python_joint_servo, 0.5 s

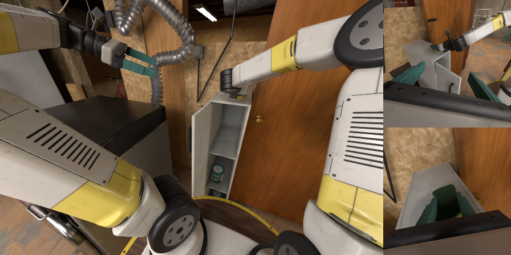R joints -12 24 30 101 81 -54 104, 721 68 1225, 91 -13 -40, -14 -99 0, 46. L joints -33 -31 -64 93 32 88 82, 365 363 1380, 57 -72 -38, -82 -53 -23, 110. Camera -54 36 1426, 80 33 -51, 38 -92 0
right.servo_j([-0.217, 0.426, 0.530, 1.767, 1.411, -0.935, 1.822])
right.gripper.move(0.046)
left.servo_j([-0.570, -0.537, -1.116, 1.615, 0.552, 1.544, 1.431])
left.gripper.move(0.110)

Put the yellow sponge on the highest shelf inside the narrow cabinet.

right.servo_j([-0.253, 0.314, 0.566, 1.881, 1.492, -0.987, 1.837])
right.gripper.move(0.045)
left.servo_j([-0.568, -0.536, -1.115, 1.615, 0.552, 1.543, 1.431])
